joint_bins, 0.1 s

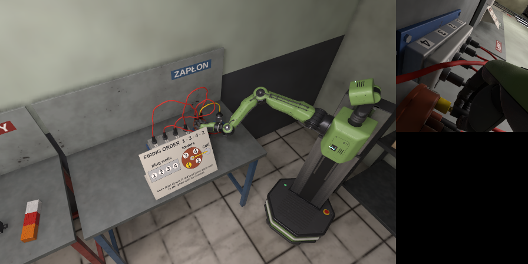R joints -32 94 86 -64 35, 389 -767 149, -29 -95 -16, 96 -29 -3, 8, tips 8 35 123, 22 58 125, 6 58 126, -10 43 56. Torso joints 637. Base. Camera 1238 23 1348, -49 -46 -75, -68 74 -1

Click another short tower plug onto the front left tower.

129 127 128 129 127 0 128 128 128 128 128 128 128 128 128 128 128 128 128 128 128 128
